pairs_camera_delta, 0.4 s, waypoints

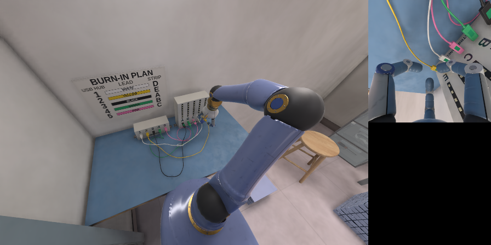R 143 -14 782, -4 47 88, -40 -81 42, 31, tips 0 -24 133, 20 12 132, -20 12 132. Base. Camera 1419, 0 -69 -73

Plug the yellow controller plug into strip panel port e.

position x=-41 y=+2 z=-51 rotation rx=+2.2 ry=-7.8 rz=-13.4 grip=+13 thumb thumb_x=+0 thumb_y=-5 thumb_z=+0 index index_x=+5 index_y=+3 index_z=+0 middle middle_x=-5 middle_y=+4 middle_z=+0 | base forward=+0 left=+0 turn_left=+0.0
